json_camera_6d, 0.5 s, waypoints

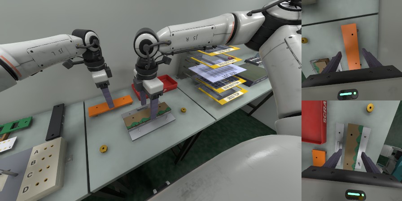R -11 38 441, 0 72 69, 48 60 -63, 80. L -208 -5 503, 0 73 69, -47 -61 64, 84. Base. Camera 403, 0 -72 -69
{"right": {"position": [-0.011, 0.038, 0.441], "rotation": [0.875, -0.337, 0.348, 0.484, 0.604, -0.633], "gripper": 0.080}, "left": {"position": [-0.208, -0.005, 0.503], "rotation": [-0.884, 0.321, -0.341, -0.468, -0.607, 0.642], "gripper": 0.084}, "base": [0.000, 0.000, 0.000]}

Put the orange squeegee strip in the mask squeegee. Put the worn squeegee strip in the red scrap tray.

{"right": {"position": [-0.011, 0.057, 0.460], "rotation": [0.875, -0.336, 0.349, 0.484, 0.604, -0.633], "gripper": 0.080}, "left": {"position": [-0.208, 0.013, 0.524], "rotation": [-0.887, 0.319, -0.334, -0.462, -0.612, 0.641], "gripper": 0.084}, "base": [0.000, 0.000, 0.000]}
